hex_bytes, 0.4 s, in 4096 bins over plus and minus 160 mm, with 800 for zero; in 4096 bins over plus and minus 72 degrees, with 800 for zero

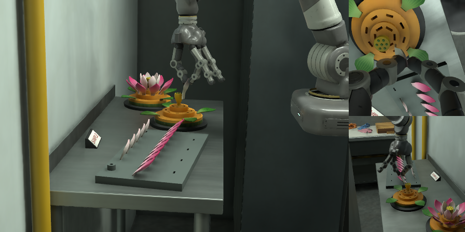R 56 356 1911, 4 100 -4, 81 -6 -58, 0, tips 0 -14 176, 30 109 170, 0 10 179, -30 108 169. Base. Camera 527, 1 25 97, 100 -2 0

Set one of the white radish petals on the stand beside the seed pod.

8807C58F1800800800FFF800800800800800800800800800800800800800800800
